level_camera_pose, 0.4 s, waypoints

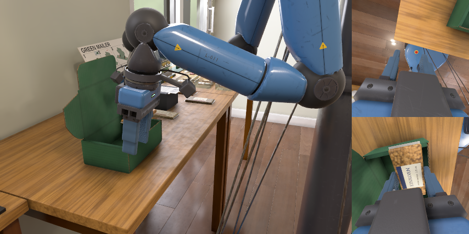R -111 328 879, 1 100 0, 92 -1 -38, 57. L -81 271 561, -14 99 4, 30 0 95, 45. Base. Camera 439, 0 36 93, 100 0 0
R472582470501600500592499462057 L480568390486599504530500595045 B500500500

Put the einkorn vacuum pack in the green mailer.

R464584458500600501593500464044
